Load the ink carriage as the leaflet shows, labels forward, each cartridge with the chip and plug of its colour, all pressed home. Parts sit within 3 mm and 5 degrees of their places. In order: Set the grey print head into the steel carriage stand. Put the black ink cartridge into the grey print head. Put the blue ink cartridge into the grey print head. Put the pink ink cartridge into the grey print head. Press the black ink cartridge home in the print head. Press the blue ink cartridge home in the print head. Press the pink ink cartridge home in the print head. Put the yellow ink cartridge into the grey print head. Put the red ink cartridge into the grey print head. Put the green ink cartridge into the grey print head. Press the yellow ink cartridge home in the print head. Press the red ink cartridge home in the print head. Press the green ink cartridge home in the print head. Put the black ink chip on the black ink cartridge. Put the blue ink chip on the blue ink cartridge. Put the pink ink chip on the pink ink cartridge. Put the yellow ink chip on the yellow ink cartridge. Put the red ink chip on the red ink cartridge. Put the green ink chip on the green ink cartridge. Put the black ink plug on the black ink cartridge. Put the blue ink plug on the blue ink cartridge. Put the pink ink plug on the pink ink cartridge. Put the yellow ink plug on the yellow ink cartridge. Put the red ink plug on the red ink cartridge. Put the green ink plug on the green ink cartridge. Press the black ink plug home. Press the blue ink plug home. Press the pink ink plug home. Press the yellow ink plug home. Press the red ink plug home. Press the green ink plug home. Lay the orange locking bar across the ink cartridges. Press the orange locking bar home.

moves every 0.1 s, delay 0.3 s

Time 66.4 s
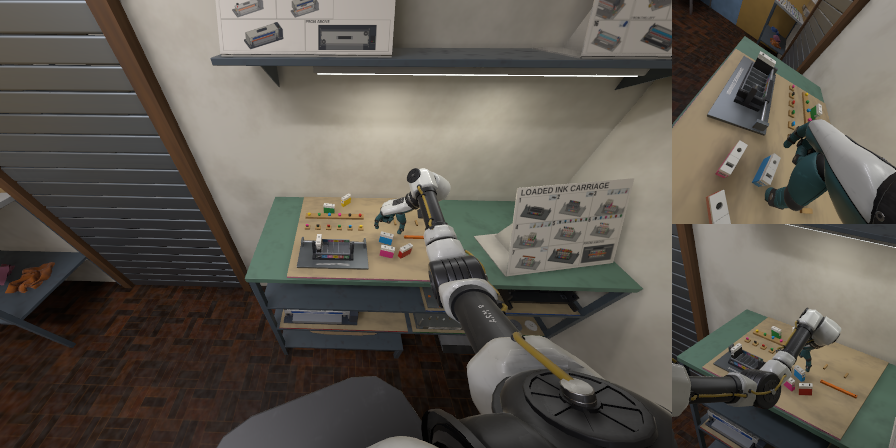C544 R552649398500600500406500533044t515506624i515587625m507543574r490540566l479539560e565604314

R499518498t500506500i500495500
R499513499t500504500i500495500
R499507499t500503500i500495500
Rt500503500i500495500
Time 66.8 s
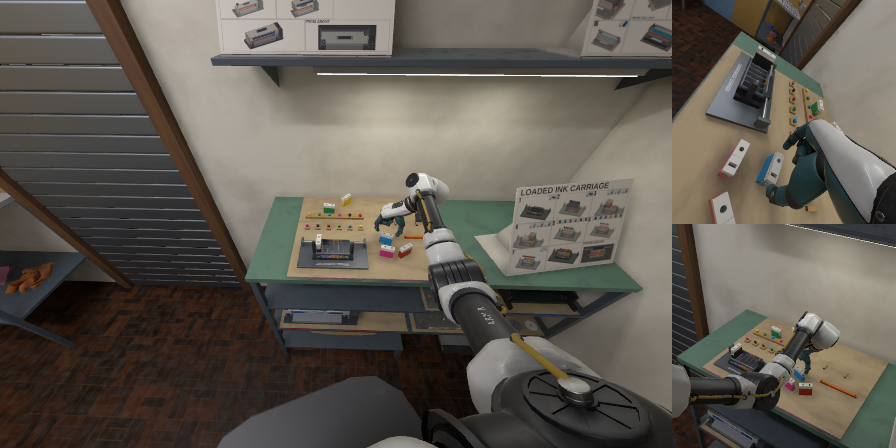C544 R552654398500600500407500537036t515512624i515582625m507543574r490540566l479539560e565605313

Rt500504500i500495500
Ri500495500
Rt501500500i500499500
R500495498t501508499i501492499m500500499r500500499l500500499
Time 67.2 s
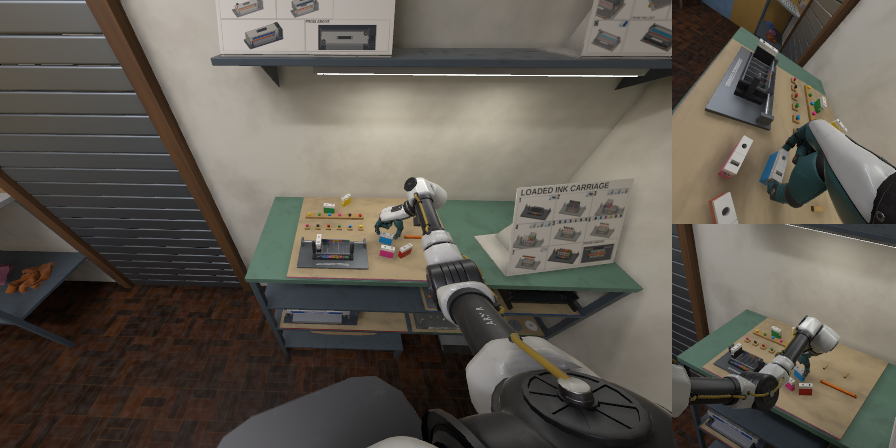C544 R552656398500600500407500537030t515515624i515576625m507543574r490540566l479539560e564605313

R500484498t501516498i502485497m500500497r500500497l500500497
R499470497500501499500t501521496i502480495
R495460492500506500500m500500497r500500497l501500497
R491456486500511500500t501521496i502479495m500500497r500500497l501501498
R488459480500515500500m500500497l501501498
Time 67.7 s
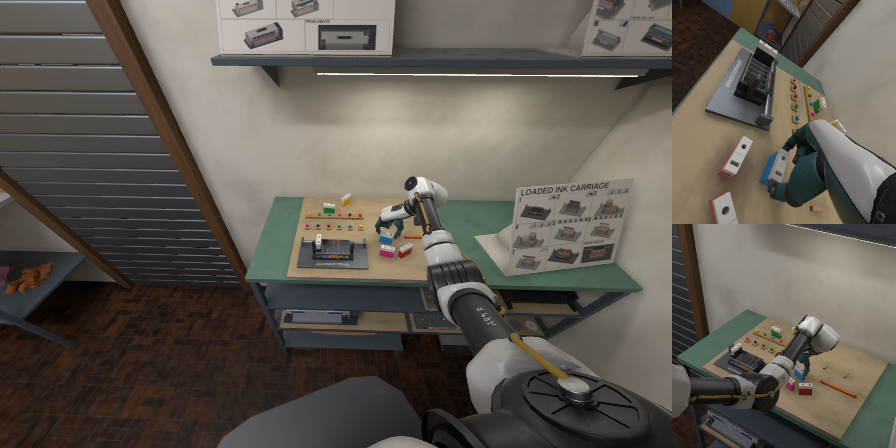C544 R552653398500600500407500538027t515517624i515574625m507543572r490540564l479539558e565605313

R485471473500520500500m500500497r500500497l500500498
R481482468500525500500m500500497l500500498
R480487465500527500500m500500497r500501497l500500498
R480490468500525501500
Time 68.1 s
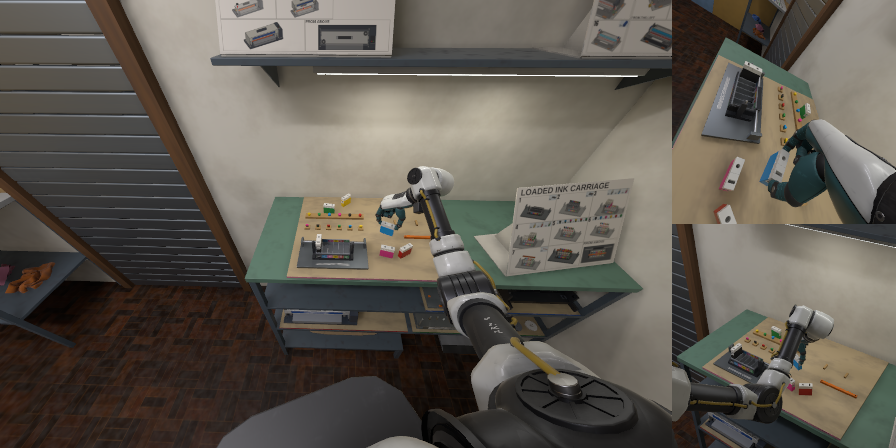C544 R549636392501600500415501552027t515517624i514574625m507543568r490540561l479540555e572612304

R483495473499522501500m500501497r500501498l500501498
R488498481499516500500
R494498491
Rm500501499r499501499l500501499
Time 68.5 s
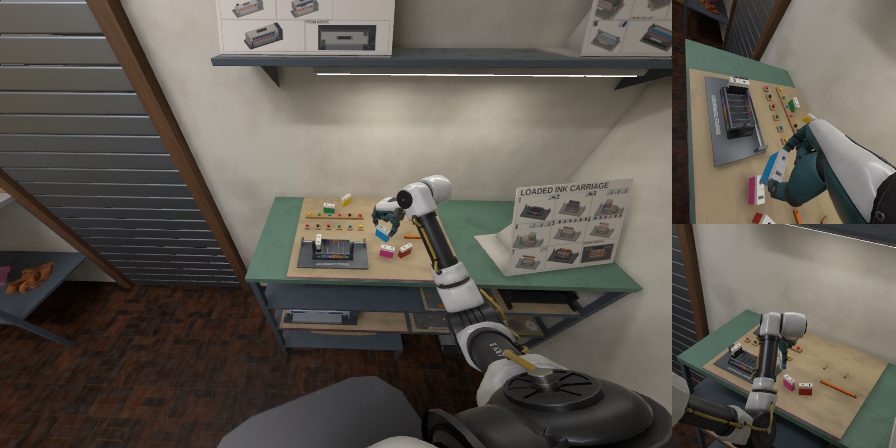C544 R541632380500600501439500579027t515517624i514574625m507544565r490541558l479540553e572622293

hold
hold
hold
B500501500
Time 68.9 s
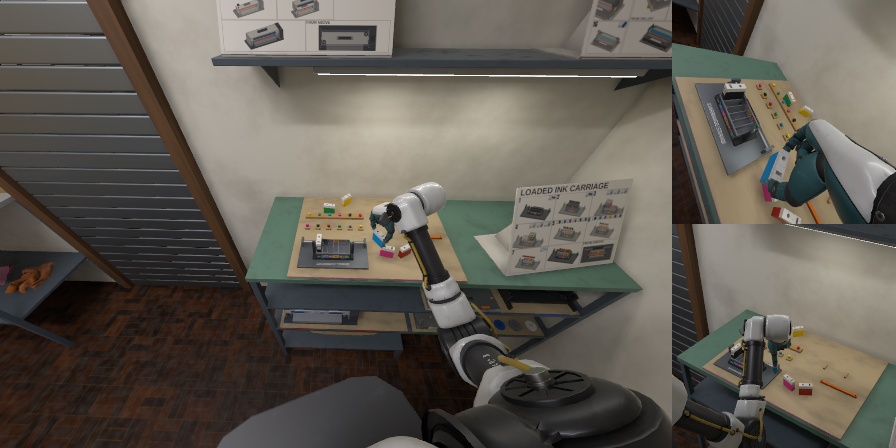C544 R539632376501600500447500585028t515517624i514574625m507545563r490542556l478542551e570624291

B503510500
B509525501
B514540501
B516547502
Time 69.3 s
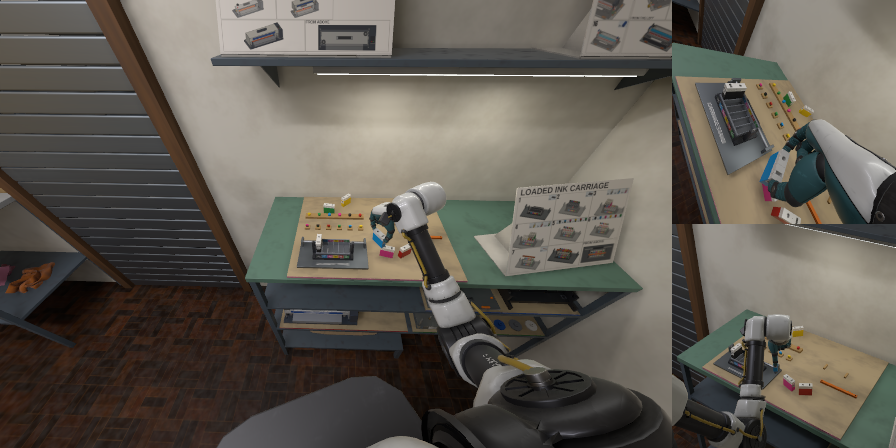C544 R539632376501600500447501585028t515517624i514574625m507545562r490542556l478542551e569624291

B515546502
B513537501
Rt500521496r500501500 B508523500
hold
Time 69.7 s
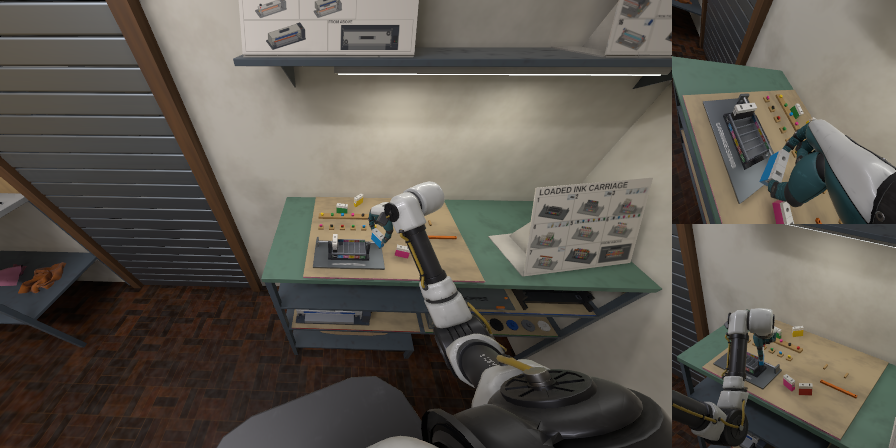C544 R539632376501600500447501585028t515517624i514574625m507545562r490542556l478542551e569625291

hold
hold
hold
hold
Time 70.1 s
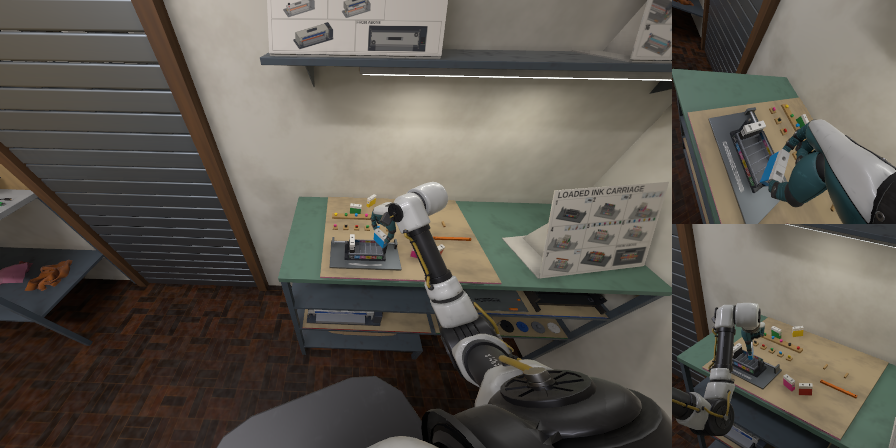C544 R541632376501600500447501585028t514517624i514574625m507545562r490543556l478542551e572624291

hold
hold
hold
hold
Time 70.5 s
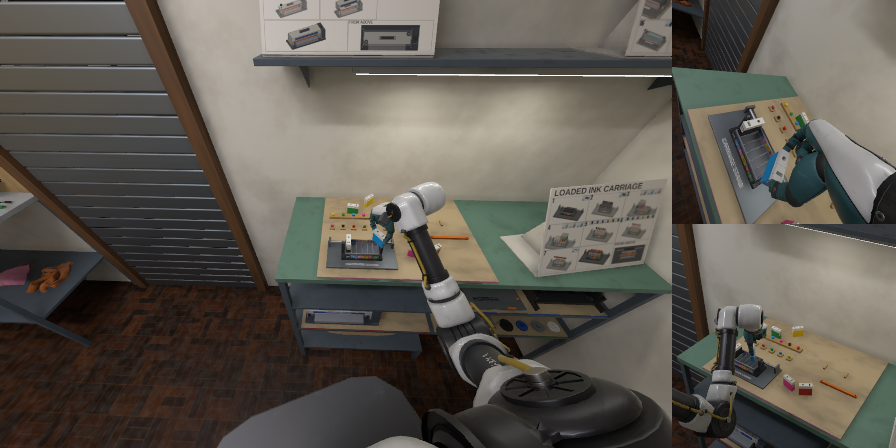C544 R539632376501600500447501585028t513517624i514574625m507545562r490543556l478542551e569624291

hold
R487498502499513503500
R474498506497526507500
R462500509497537511500
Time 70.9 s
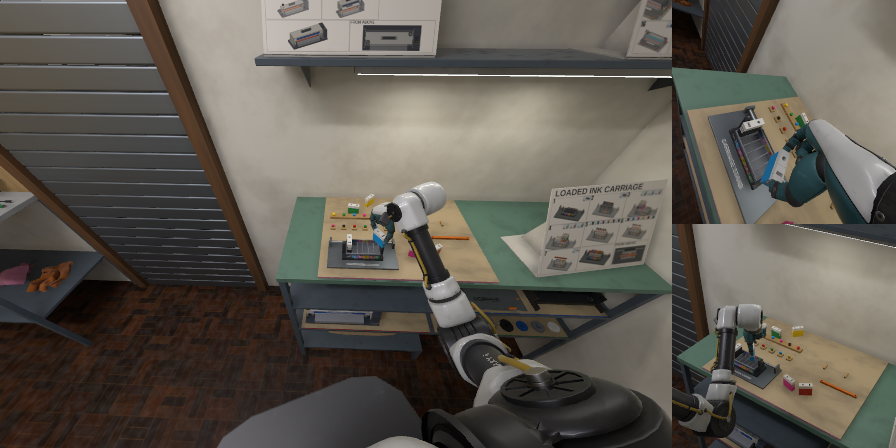C544 R539632377501600500447501585028t513517624i514574625m507545562r490543556l478542551e569624291

R461505510498540512500
R471518507499530508500
R485529503500516504500
R496525499500506501500
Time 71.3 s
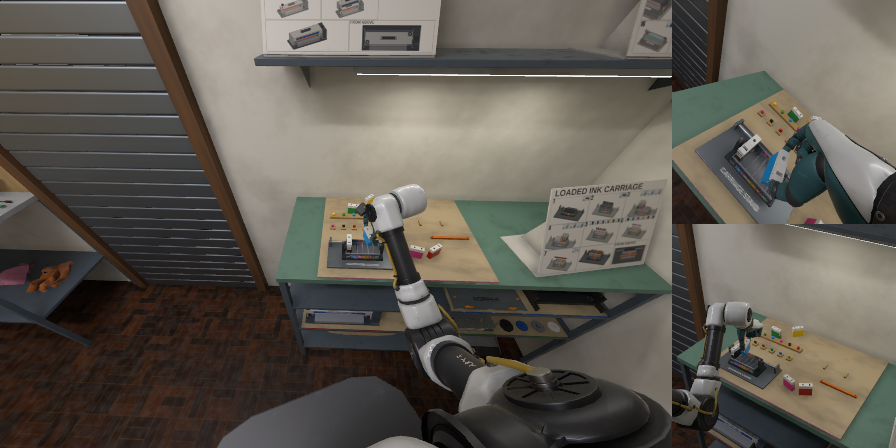C544 R527633380486599499489500599028t513517624i514574625m507545562r490543556l478542551e546629291

R500511499
hold
R498499499
hold
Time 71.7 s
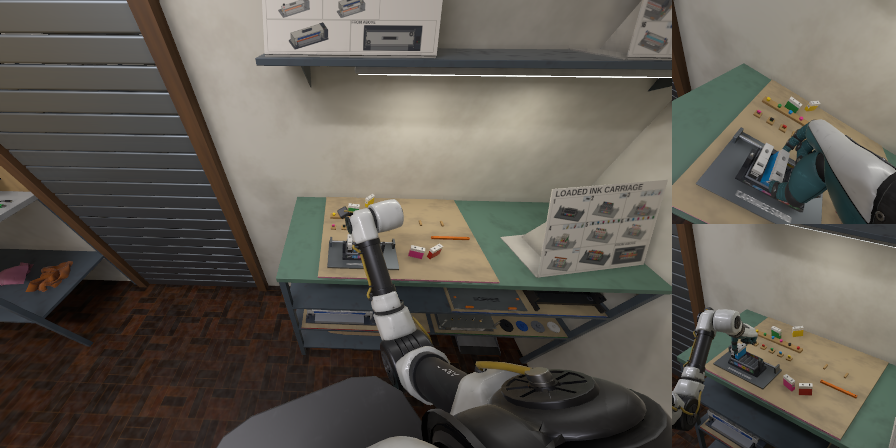C544 R523642381483598500504500600028t513517624i514574625m507545562r490543556l478542551e540631286

hold
R499500500500501503500
R499502502500502506500
R500504502
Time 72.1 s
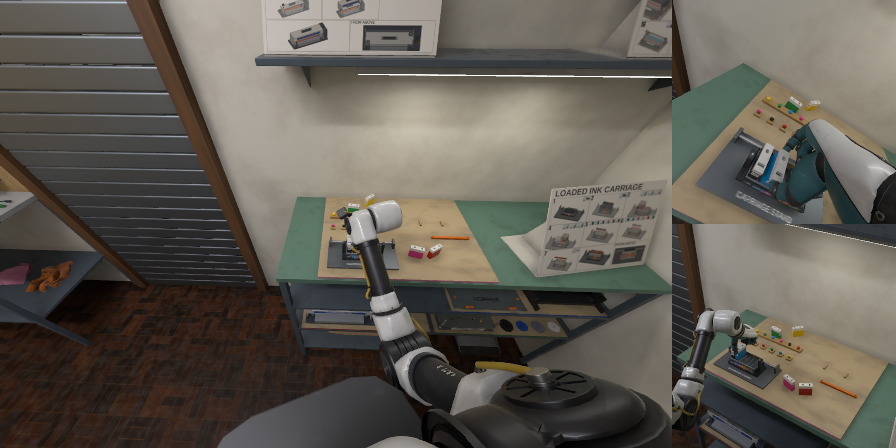C544 R523642381483599500504500600028t513517624i514574625m507545562r490543556l478542551e540631286

R500504500
R501502499
R501499499
R499498499501500496500
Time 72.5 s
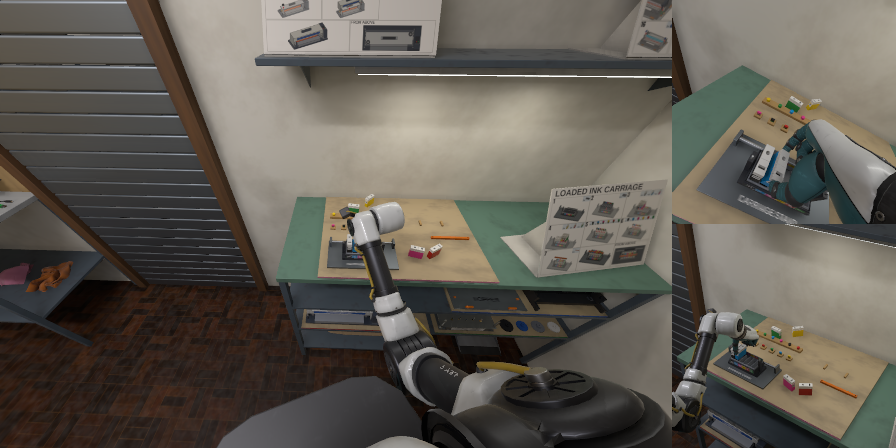C544 R523645382478597500505501600028t513517624i514574625m507545562r490543556l478542551e542631286

R496498499500500491500
R493498499500500489500
R492499499500500489500
R494501498500500492500
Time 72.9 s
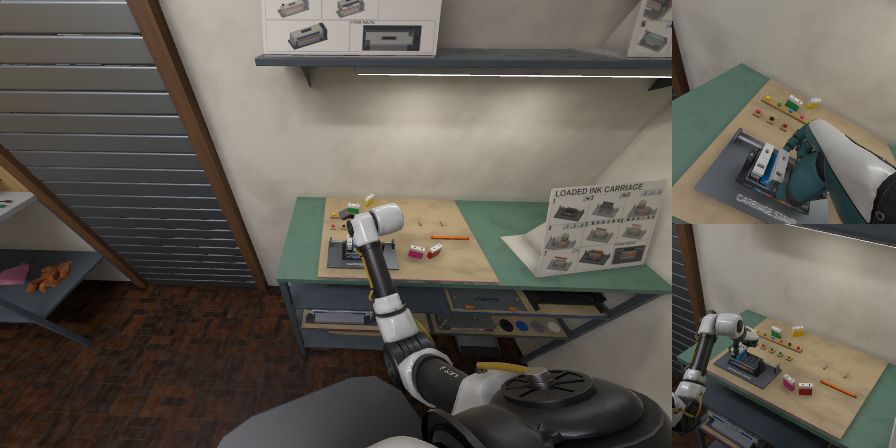C544 R523645382483599501506500600028t513517624i514574625m507545562r490543556l478542551e539631286

R496502499500500495500
R498501499500500497500
hold
Rt503522496i504480496
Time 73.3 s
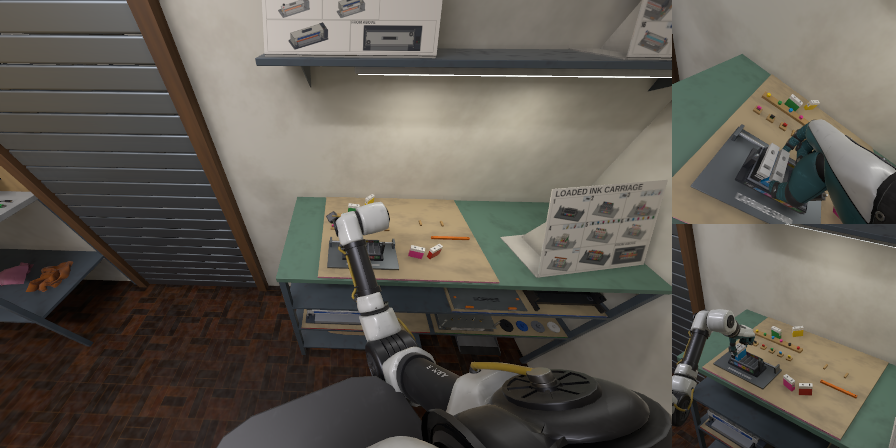C544 R521646382494600501506500600028t513517624i514574625m507545562r490543556l478542551e532630286

hold
Rt502516497i502485497
Rt500505499i499495499
Rt499499500i498501500
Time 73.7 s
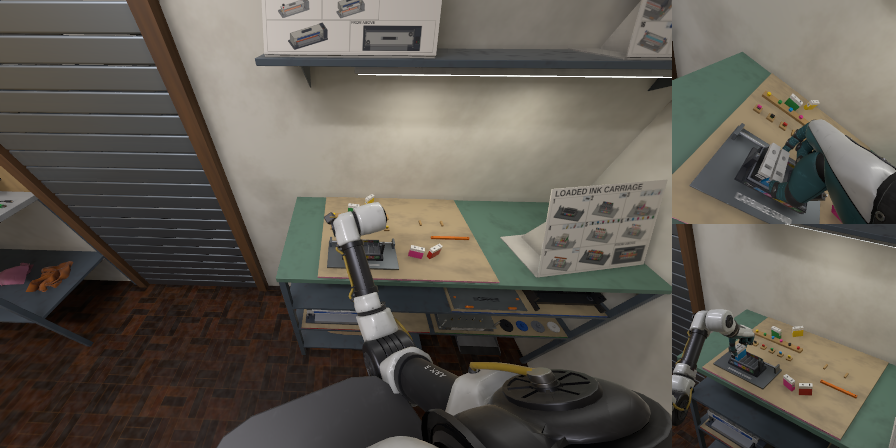C544 R521646382496600500505500600028t514517624i516574625m507545562r490543556l478542551e531630286

Rt499497500i499503500
Rt500495500i500505500
Rt501492500i501509500m500499505r500499502l501498502
Rt501495500m500498507r500498506l500499503
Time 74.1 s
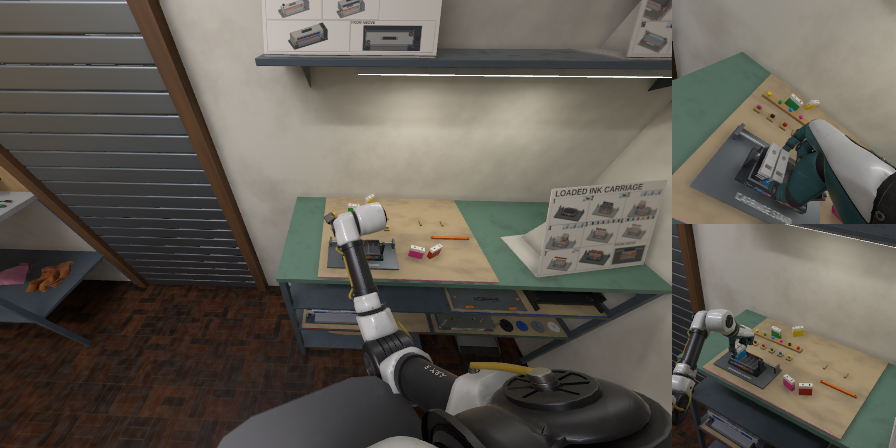C544 R521646382496600500505500600031t513515624i514576625m507545562r490543556l478542551e531630286

Rt501498500m500498507r500499504l501498506
Ri500501500m500500506
Rm500500505r500500502l500500502
Rl500500502
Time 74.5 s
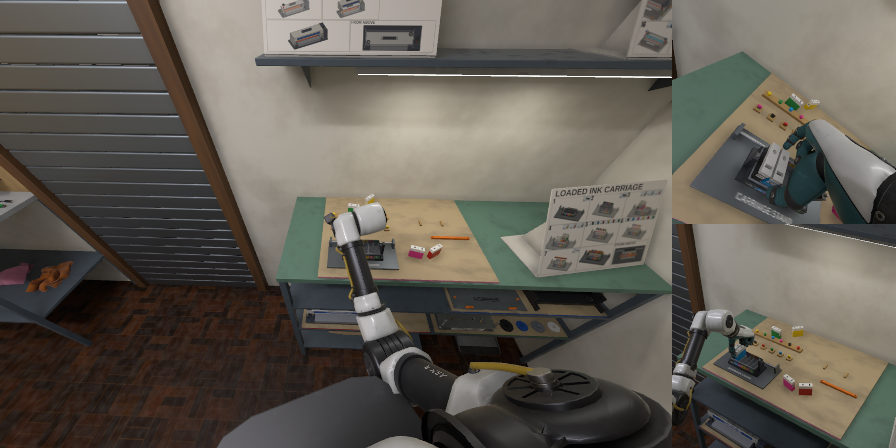C544 R521646382496600500505500600040t514509624i515585625m507543569r490541561l478540554e531630286

Rr500500502
R499496499r500500502
R499488499500500498500r500500502l500500501
R499481498500500497500r500500502l500500501
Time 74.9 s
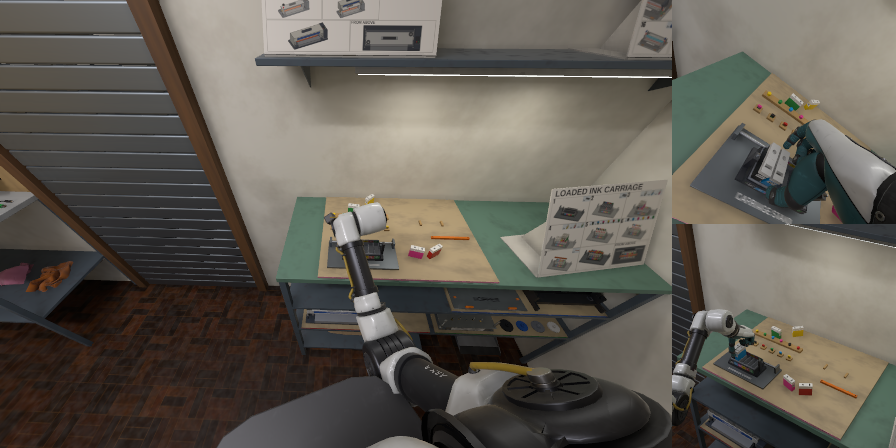C544 R521646382496600500505500600040t515509624i515585625m507543574r490541563l478539558e531630286

R498481498500500497500
R499485499500500498500r500499501
R499491499r500499501
R500496499500500499500
